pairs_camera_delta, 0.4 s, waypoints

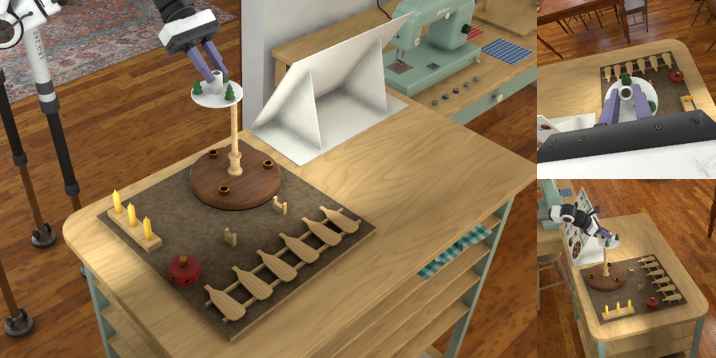R -104 -207 1228, 52 85 -1, -72 43 -55, 23. Base. Camera 947, 2 -77 -64

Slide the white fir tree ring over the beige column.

position x=+30 y=-25 z=+31 rotation rx=+0.0 ry=+0.2 rz=-0.5 grip=-23
